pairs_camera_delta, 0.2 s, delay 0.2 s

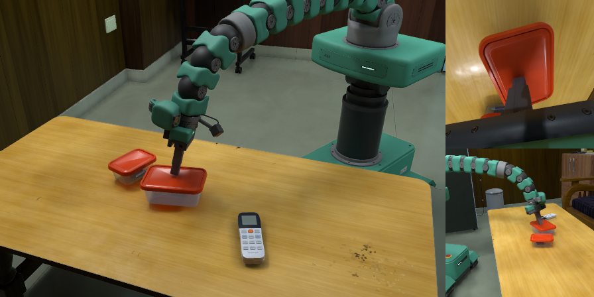R -120 53 1138, -22 93 30, -11 28 -95, 0. Camera 680, 0 -87 -49

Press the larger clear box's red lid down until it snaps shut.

position x=+0 y=+15 z=+8 rotation rx=+0.0 ry=+0.1 rz=-0.1
